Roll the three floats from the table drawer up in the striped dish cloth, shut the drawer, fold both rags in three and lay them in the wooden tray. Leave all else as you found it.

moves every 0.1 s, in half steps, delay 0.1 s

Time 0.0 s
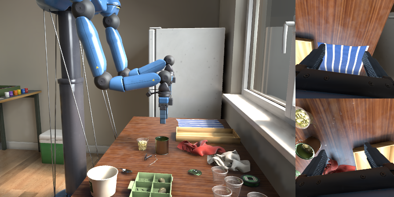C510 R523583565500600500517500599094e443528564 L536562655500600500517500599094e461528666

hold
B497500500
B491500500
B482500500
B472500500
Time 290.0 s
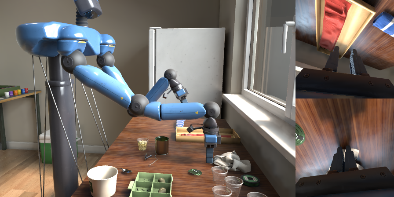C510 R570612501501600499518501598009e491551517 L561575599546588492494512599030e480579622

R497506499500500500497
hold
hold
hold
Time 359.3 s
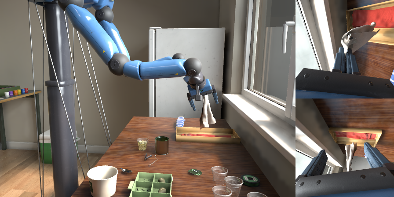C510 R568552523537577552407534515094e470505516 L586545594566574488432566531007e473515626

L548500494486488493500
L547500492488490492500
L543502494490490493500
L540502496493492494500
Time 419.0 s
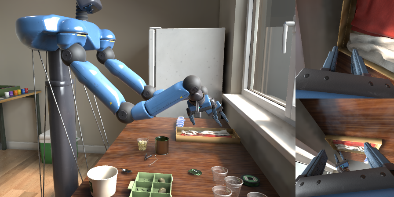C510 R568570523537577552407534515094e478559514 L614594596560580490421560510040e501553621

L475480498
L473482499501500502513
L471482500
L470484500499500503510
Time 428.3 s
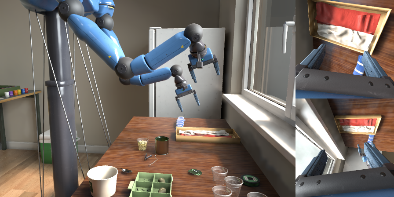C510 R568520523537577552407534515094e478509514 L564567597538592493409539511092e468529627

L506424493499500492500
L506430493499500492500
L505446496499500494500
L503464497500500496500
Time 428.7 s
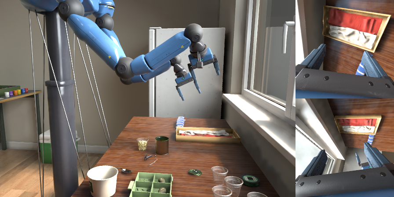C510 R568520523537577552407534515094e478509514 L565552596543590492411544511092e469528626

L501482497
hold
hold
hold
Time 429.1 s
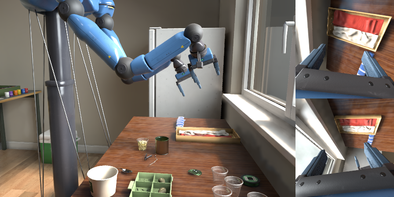C510 R568520523537577552407534515094e478509514 L566547595545589493412546511092e471527625

hold
hold
hold
hold
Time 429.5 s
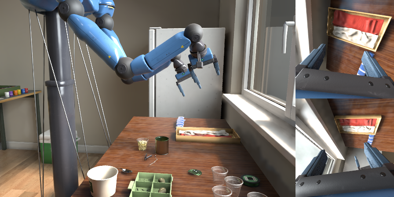C510 R568520523537577552407534515094e478509514 L566548595545589492412546511092e470527625

hold
hold
hold
hold
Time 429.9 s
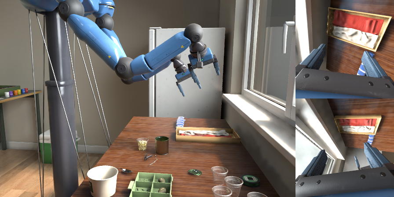C510 R568520523537577552407534515094e478509514 L566548595545589492412546511092e470527625

done
